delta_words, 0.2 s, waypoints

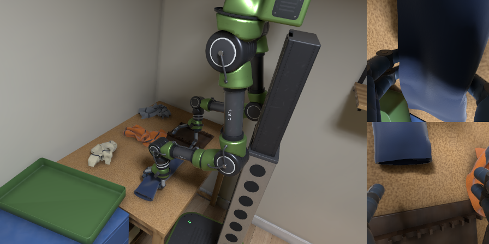R 104 842 1168, -53 82 -22, -80 -39 47, 115, tips 0 -67 145, 12 65 147, -12 65 147. L -45 904 869, -36 91 20, 79 42 -45, 49, tips 0 34 146, 12 -32 147, -12 -32 147. Base. Camera 939, 7 52 85, 99 -13 0

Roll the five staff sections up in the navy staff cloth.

R left 10 down 1 near 28 tipaway 6 cw 3 tipright 6 open 1i500501500m500500500 L right 0 tipaway 0 close 3t500499500i500501500m500503499 B500500500
